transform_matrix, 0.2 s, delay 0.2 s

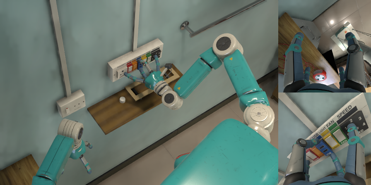R 565 -275 201, 98 -21 -1, -3 -9 -100, 43, tips 0 -27 123, 77 0 122, 0 29 123, -75 0 122. L 476 175 109, 0 0 -100, 0 -100 0, 126, tips 0 73 123, 73 0 123, 0 -73 123, -73 0 123. Base. Camera -76 517 1431, 37 -45 -81, -73 -68 5
right matrix: -0.204 -0.033 0.978 0.565 -0.975 -0.086 -0.206 -0.275 0.091 -0.996 -0.015 0.201; gripper: 0.043; thumb: 0.000 -0.027 0.123; index: 0.077 0.000 0.122; middle: 0.000 0.029 0.123; ring: -0.075 0.000 0.122
left matrix: 1.000 0.000 -0.002 0.476 0.000 -1.000 0.000 0.175 -0.002 0.000 -1.000 0.109; gripper: 0.126; thumb: 0.000 0.073 0.123; index: 0.073 0.000 0.123; middle: 0.000 -0.073 0.123; ring: -0.073 0.000 0.123
base: 0.000 0.000 0.000

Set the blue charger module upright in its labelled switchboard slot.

right matrix: -0.206 0.000 0.979 0.549 -0.978 -0.012 -0.206 -0.270 0.011 -1.000 0.003 0.205; gripper: 0.054; thumb: 0.000 -0.034 0.123; index: 0.091 0.000 0.114; middle: 0.000 0.033 0.123; ring: -0.088 0.000 0.116
left matrix: 1.000 0.000 -0.001 0.477 0.000 -1.000 0.000 0.175 -0.001 0.000 -1.000 0.109
